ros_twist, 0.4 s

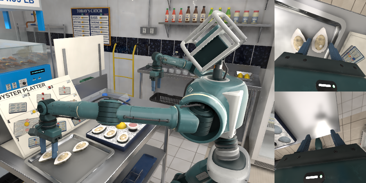R 419 -289 153, -2 0 -100, -11 -99 0, 67. L 619 425 33, 0 14 -99, 100 0 0, 60. Base. Camera -37 861 576, 43 -83 -34, -88 -47 2

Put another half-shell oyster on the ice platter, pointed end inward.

right_twist: {linear: {x: 0.000, y: 0.000, z: 0.000}, angular: {x: 0.00, y: 0.00, z: 0.00}}
right_gripper: {position: 0.067}
left_twist: {linear: {x: 0.000, y: 0.000, z: 0.000}, angular: {x: 0.00, y: 0.00, z: 0.00}}
left_gripper: {position: 0.046}
cmd_vel: {linear: {x: 0.000, y: 0.000}, angular: {z: 0.000}}
